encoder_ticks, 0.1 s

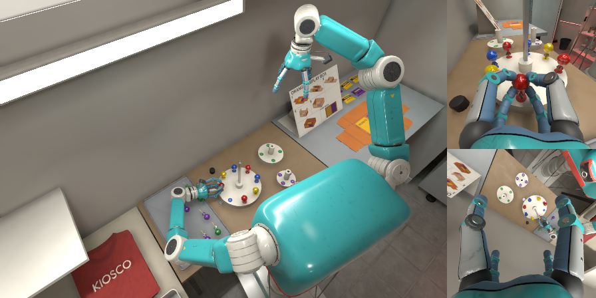R joints 138 42 -88 60 135 -115 -36, 402 -116 618, 0 0 -100, 0 100 0, 126, tips 0 -73 123, 72 0 123, 0 72 123, -72 0 123. L joints 28 40 -37 69 132 -73 32, 439 177 81, -8 -97 -22, -73 -9 67, 24, tips 0 18 123, 20 0 123, 0 -19 124, -17 0 123. Torso joints 502. Base. Camera -134 410 1163, 56 -26 -79, -45 -89 -3
3615,2527,1046,2731,3578,739,1639,126,0,-73,123,72,0,123,0,72,123,-72,0,123,2372,2507,1622,2837,3548,1220,2416,24,0,18,123,20,0,123,0,-19,124,-17,0,123,502,0,0,2048

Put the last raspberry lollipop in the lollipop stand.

3615,2527,1046,2732,3578,740,1639,126,0,-73,123,72,0,123,0,72,123,-72,0,123,2372,2501,1621,2824,3546,1216,2407,9,0,5,117,3,0,115,3,0,114,-3,0,116,502,0,0,2048
